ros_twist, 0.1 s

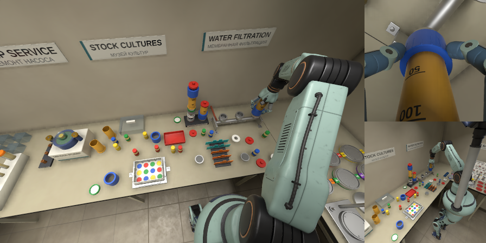R 515 -353 141, 1 0 -100, 99 14 1, 54, tips 0 -33 147, 30 17 146, -32 19 147. Base. Head -9 54. Camera 42 199 770, 58 -9 -81, -15 -99 0

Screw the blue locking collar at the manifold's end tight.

twist: {linear: {x: 0.000, y: 0.000, z: 0.000}, angular: {x: 0.03, y: -0.01, z: -2.24}}
gripper: {position: 0.038}
thumb: {thumb_x: 0.000, thumb_y: 0.000, thumb_z: 0.000}
index: {index_x: 0.000, index_y: 0.000, index_z: 0.000}
middle: {middle_x: 0.000, middle_y: 0.000, middle_z: 0.000}
cmd_vel: {linear: {x: 0.000, y: 0.000}, angular: {z: 0.00}}
head: {pan: 0.00, tilt: 0.00}
